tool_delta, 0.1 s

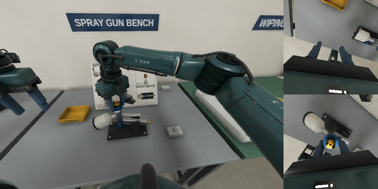R -103 276 295, -1 100 -1, 64 1 77, 44. L -344 211 213, 0 100 0, 97 0 23, 59. Base. Camera 456, 0 60 80, 100 0 0

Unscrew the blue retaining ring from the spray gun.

R500500500500500476490 L500500500 B500500500
